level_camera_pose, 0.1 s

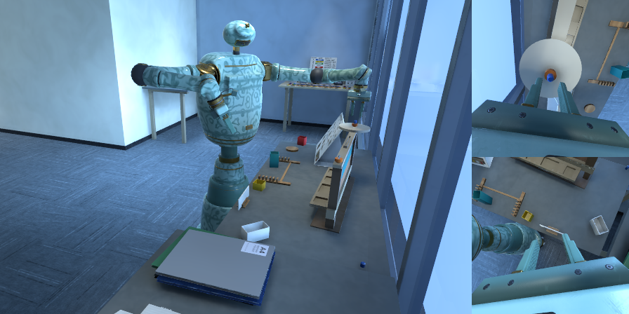R -15 363 1324, 45 88 13, 26 1 -97, 46. L 645 366 1665, 0 100 0, -90 0 43, 32. Base. Camera 744, 1 35 94, 100 -2 0
R496591581545588513526501403046 L661591666500600500410500543032 B500500500

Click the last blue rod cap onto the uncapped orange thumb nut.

L661587667500600501410500543032
